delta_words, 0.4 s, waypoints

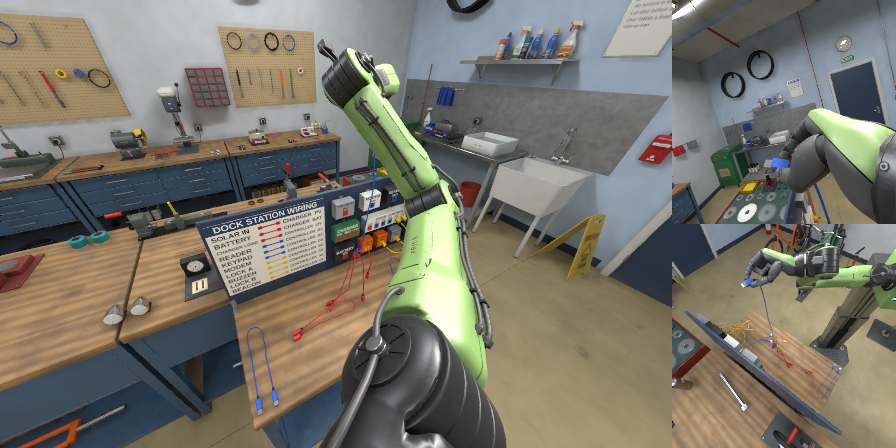R 91 66 663, -6 48 87, 88 -38 28, 2, tips 13 35 123, 16 60 125, 7 45 63, -10 43 56. Base. Head -60 36. Camera 816, 0 58 81, 100 0 0

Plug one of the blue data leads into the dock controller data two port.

R right 0 tipaway 0 close 2t505522491i504477489m500500500r500500501 B500500500
